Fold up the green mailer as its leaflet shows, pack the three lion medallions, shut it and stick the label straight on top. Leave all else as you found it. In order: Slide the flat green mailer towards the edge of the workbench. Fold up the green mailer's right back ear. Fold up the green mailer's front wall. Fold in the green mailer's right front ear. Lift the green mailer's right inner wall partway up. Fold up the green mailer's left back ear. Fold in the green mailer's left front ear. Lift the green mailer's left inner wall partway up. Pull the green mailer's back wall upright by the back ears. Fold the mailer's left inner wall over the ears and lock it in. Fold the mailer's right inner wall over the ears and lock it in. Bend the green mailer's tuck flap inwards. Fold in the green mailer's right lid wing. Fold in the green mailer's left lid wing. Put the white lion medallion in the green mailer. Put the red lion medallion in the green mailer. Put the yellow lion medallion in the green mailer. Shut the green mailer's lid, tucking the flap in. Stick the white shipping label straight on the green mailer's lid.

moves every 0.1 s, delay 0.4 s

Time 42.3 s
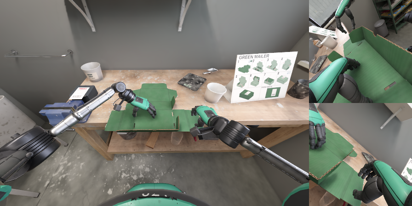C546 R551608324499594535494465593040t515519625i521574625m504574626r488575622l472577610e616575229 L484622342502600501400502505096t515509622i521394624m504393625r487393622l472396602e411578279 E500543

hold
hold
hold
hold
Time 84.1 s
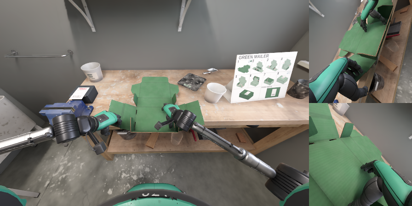C546 R516621338499597524471477593096t516488622i521605624m504606626r487607622l472604602e594591257 L450610313485598517444505418040t515480624i521425626m504425625r488426622l473423609e373548240 E500543

hold
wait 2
L500499503499499499500i500502499r500501500
R501511501 L501490511499496493500t500496500i500506499m500505500r500505500l500505500
R501508501 L502480521499493487500i500505500
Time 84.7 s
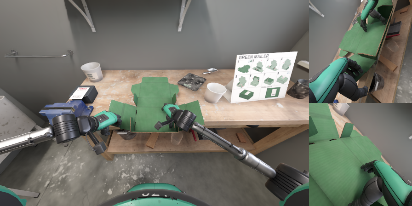C546 R516621338499597524471477593096t516488622i521605624m504606626r487607622l472604602e595591257 L450610313485598517444505418040t515480624i521425626m504425625r488426622l473423609e373548240 E500543

R501506501 L503477527498493486500r500503500
R501503500 L504481530496496489500t500493499i500502500
R501501500m500497501 L507487538495504495500t500500501i500501500m500501500
R500499501500501501500 L511491546494511500500t500496500i500504500m500502500
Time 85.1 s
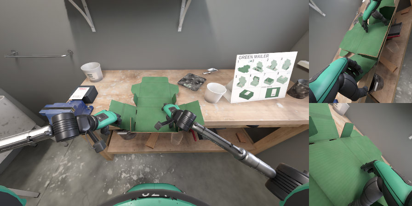C546 R516621338499597524471477593096t516488622i521605624m504607625r487607622l472604602e595591257 L450608315489598516446507416038t515480624i521428625m504426625r488427622l472424609e373547240 E500543

R499498503497502501500 L515495549493514503500t500502501i500499500m500501500e528531551
R498497504494502501500m500501499 L516496548493516505500t500501500
R498497505491502500500m500502499 L514497544494517505500m500499500
R497497506490503500500 L512499538496518503500
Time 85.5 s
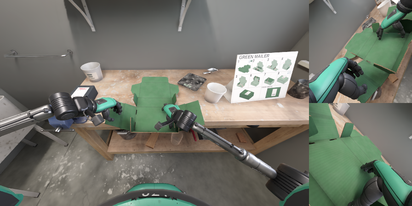C546 R516621337499597523471477593096t516489622i521605624m504605626r487607622l472604602e595591256 L453600327503599510450510414028t515474624i521431625m504430625r488430622l472428609e375552246 E500543

R495497505492503500500t499499501 L509502529499518501500
R492497502494502500500t498497501 L506504521500519500500
R490498500496502500500t497497500 L505505518501519499500
R488498499498501500500 L505504518502519499500
